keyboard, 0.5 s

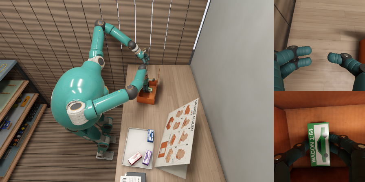R 87 1003 900, 21 98 -2, -21 3 -98, 33, tips 0 -25 145, 12 25 146, -12 25 146. L 100 897 1143, 63 77 -3, -3 -1 -100, 28, tips 0 23 130, 12 -22 130, -12 -22 130. Base. Camera 1030, -1 75 66, 100 1 0

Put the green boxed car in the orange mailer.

R> z16 thumb 0 -14 1 index 0 13 1 middle 0 13 1
